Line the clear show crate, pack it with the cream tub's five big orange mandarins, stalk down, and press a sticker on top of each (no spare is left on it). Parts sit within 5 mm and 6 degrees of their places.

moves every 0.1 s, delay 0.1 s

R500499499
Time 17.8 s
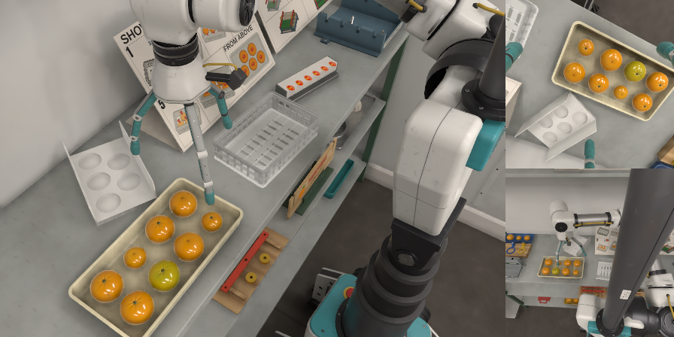C550 R474641373500600500439500421175t500404700i583548700m417548700e523583449

B500503500
B499511500
B498522500
B497534500
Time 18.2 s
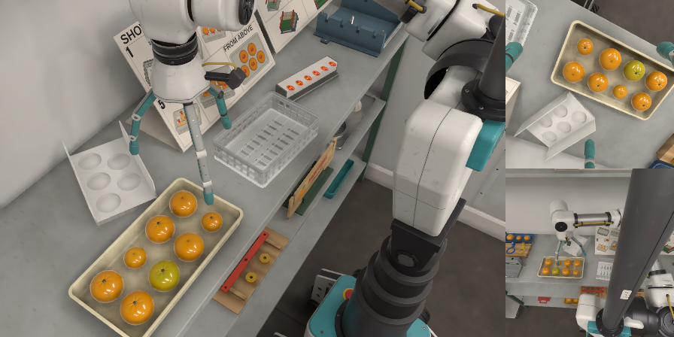C550 R473641372500600499439499421175t500404700i583548700m417548700e522583448

R497501493 B497544500
B496553499
B495560499
B494565500
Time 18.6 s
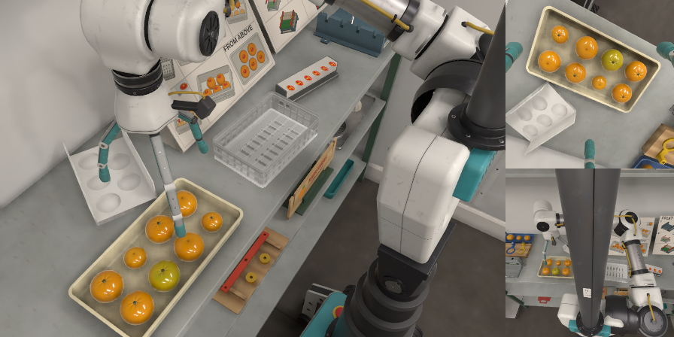C550 R462641355500600499439500421175t500404700i583548700m417548700e512583432

B494569500
B494570500
B495571500
B495569500
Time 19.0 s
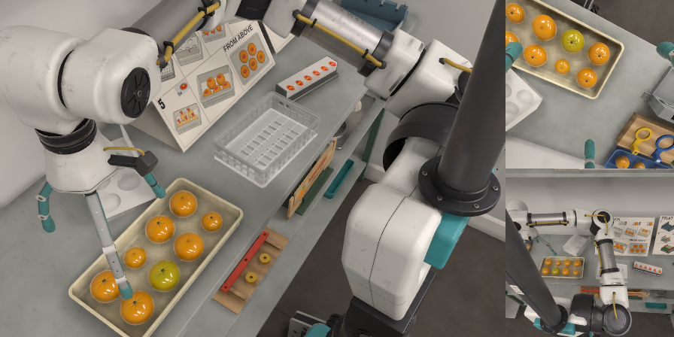C550 R447641331500600500439500421175t500404700i583548700m417548700e498583409

B495565499
B495559499
B496552500
B496543500
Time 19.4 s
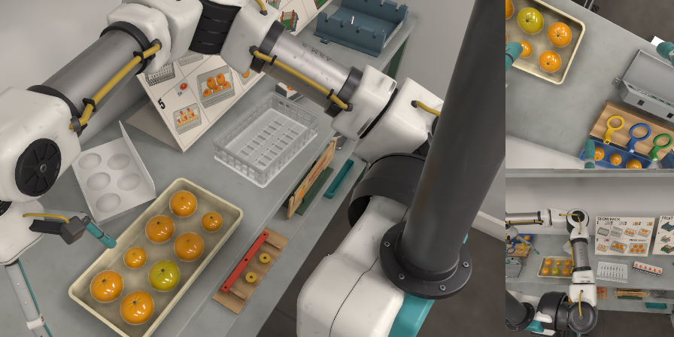C550 R432641309500600500439500421175t500404700i583548700m417548700e484583388

B497533500
B498522500
B499510500
hold
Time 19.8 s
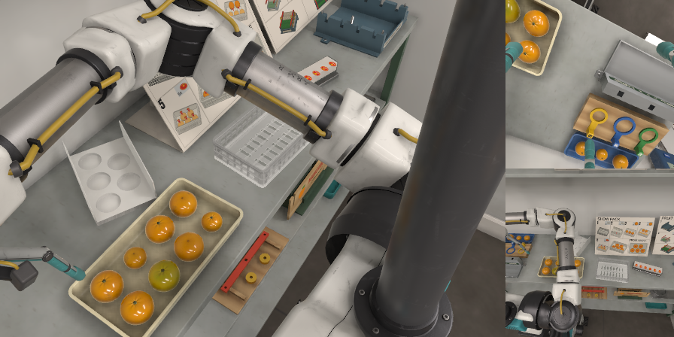C550 R425641299500600500439500421175t500404700i583548700m417548700e476583377

hold
hold
hold
hold
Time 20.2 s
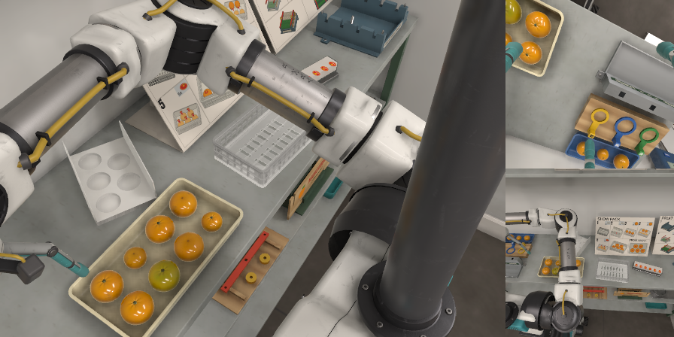C550 R426641300500600499439499421175t500404700i583548700m417548700e476583377

hold
hold
hold
R499503512500501500500t500501500i499499500m501499500
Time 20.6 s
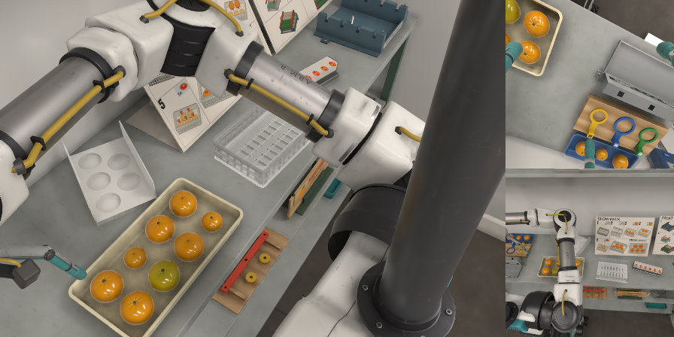C550 R426641299500600500439500421175t500404700i583548700m417548700e476583375

R498507526500503500500t500507500i494497500m506497500
R496513548500505500500t500512500i490494500m510494500
R495518565500507500500t500511500i490495500m510495500
R495521576500508500500t500511500i491495500m509495500
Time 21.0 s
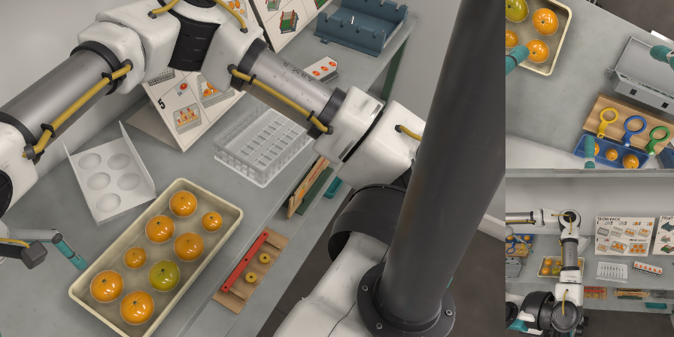C550 R425644309500600500436500423159t500414700i574543700m426543700e477584381

R495523580500509500500t500511500i491495500m509495500
R494523581501509500500t500511500i491494500m509494500e531519548
R494522581501509500500t500503501i496497501m504497501e531518543
R494522581501509500500t500519501i476486501m524486501e530517538
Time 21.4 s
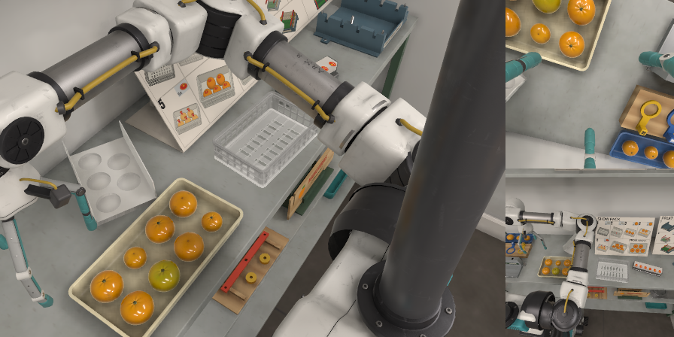C550 R423651334500600499429499429132t500428700i563536700m437536700e486591397

R494522581501509500500t500503499i497499499m503499499e531519536
R494523581501509500500e530518532
R493523581501509500500
R493523581501509500500t500498500
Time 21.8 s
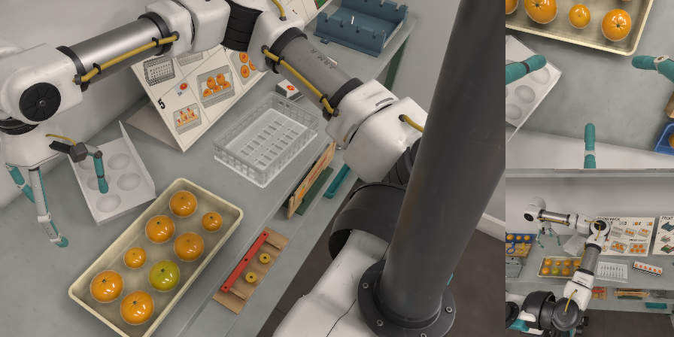C550 R420658360500600499423499437122t500432699i558534699m442534699e496597409

R493523580501509500500i501500500m499500500
R494523580501509500500
R494522579501509500500
R495518568501508500500e513511510
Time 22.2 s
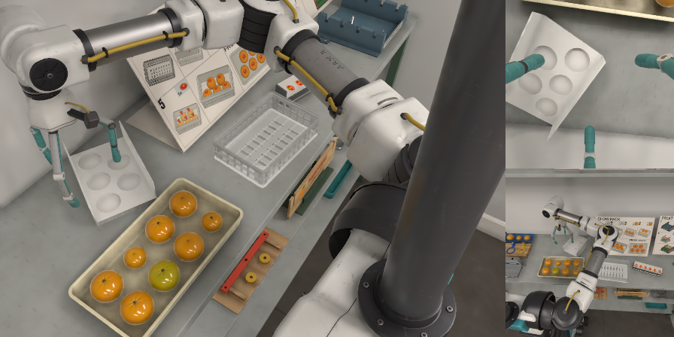C550 R418666386500600499417500445125t500431699i560534699m440534699e504602417

R496515554501506500500
R497508533
R499503516
hold
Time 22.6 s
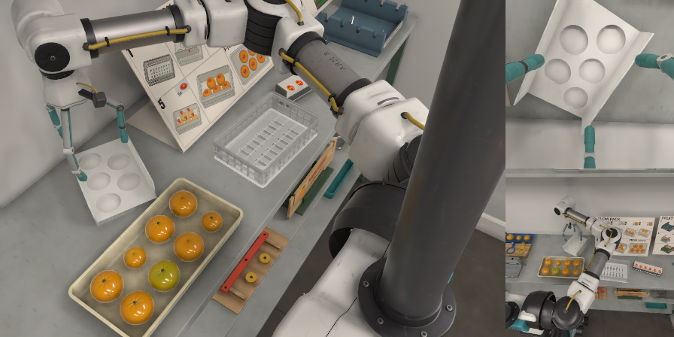C550 R417671404500600499413500450125t500431699i560534699m440534699e507605419

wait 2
R500499498
hold
R500498497
R500498496
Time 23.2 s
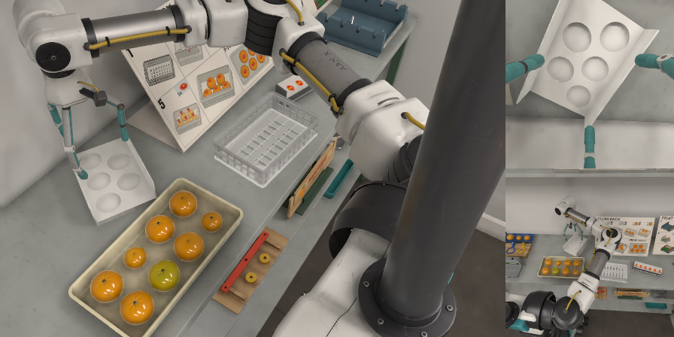C550 R417671404500600500413500450125t500431699i560534699m440534699e507606419

hold
R500498497
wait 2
R500507498
R499516498
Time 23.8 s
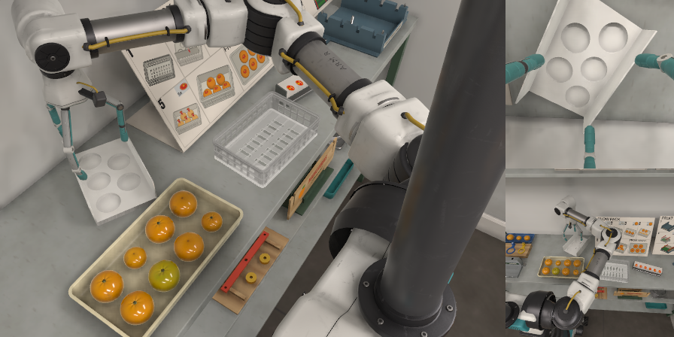C550 R417671404500600500413500450125t500431699i560534699m440534699e507605419

R499528498
R499534499
R500532499
R501526499t500498500i502501500m498501500
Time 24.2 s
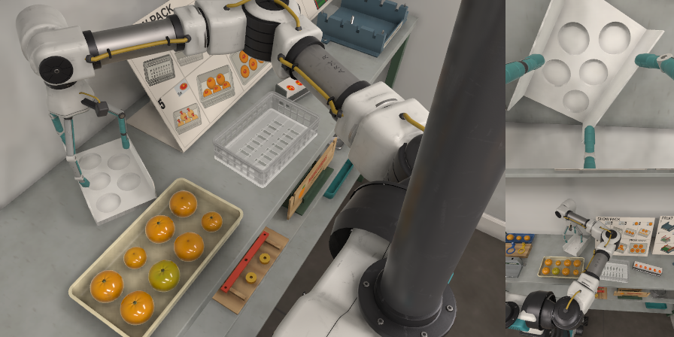C550 R416678404500600500413500450125t500431699i560534699m440534699e507609419

R500515499t500492500i507504500m493504500
Rt500487500i511507500m489507500
Rt500487500i512507500m488507500
Rt500491500
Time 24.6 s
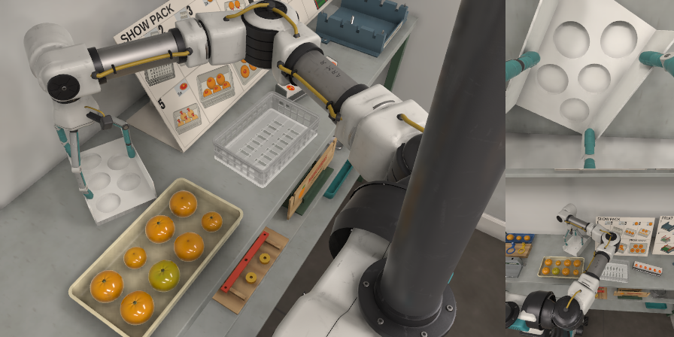C550 R416685404500600500413500450140t500424700i566538699m434538699e507613420

Rt500489499i506506500m494506500
Rt500488498i505507499m495507499
Rt500486497i505508498m494508498
R501499499t500485497i506509498m494509498
R501494499t500483495i506510497m494510497
R501487499t500482495i506511497m494511497e500491500
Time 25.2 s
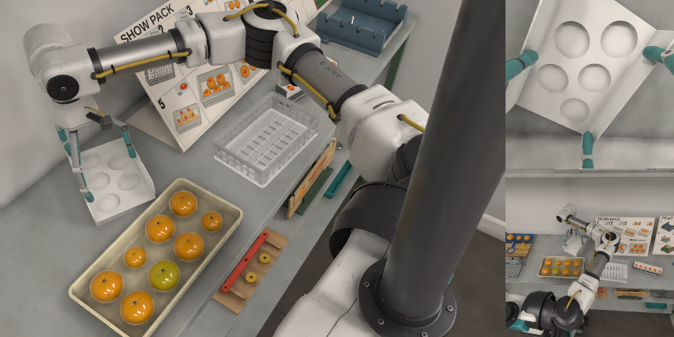C550 R416685404501600500413501450147t500422702i572538701m428538701e507613420

R500475499t500480494i507512496m493512496
R500466498t500479494i507513496m493513496
R500466498t500477493i508514496m492514496
R500472498t500476493i508515496m492515496
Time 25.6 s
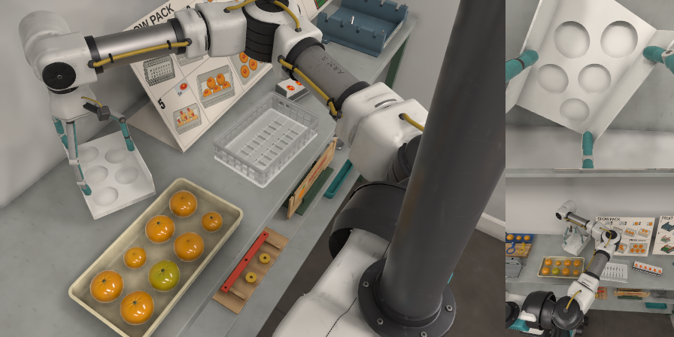C550 R416678404500600500413500450147t500423701i572538700m428538700e507609420

R500482498t500474493i509516496m491516496
R500490499t500473492i509517495m491517495
Rt500471491i510518495m491518495
Ri510519495m490519495
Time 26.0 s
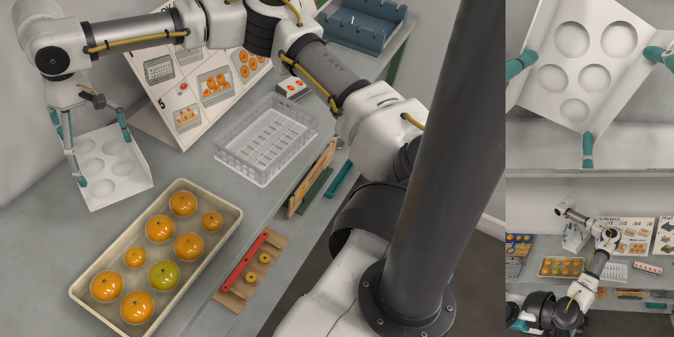C550 R416672404500600500413500450147t500422701i572538700m428538701e507606419

Ri511520494m490520494
Ri511521494m489521494
Ri512522494m489521494
Ri512522493m488522493
Ri512523493m488523493
Ri513524492m487523492
Ri513524492m487524492
Ri514524492m486524492
Ri514525492m486524492
Ri514525491m485525491
